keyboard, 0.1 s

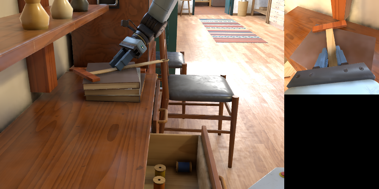R -97 308 1101, -63 61 -48, -61 -1 79, 29. Camera 399, 0 36 93, 100 0 0

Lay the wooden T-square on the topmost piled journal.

> s1 z19
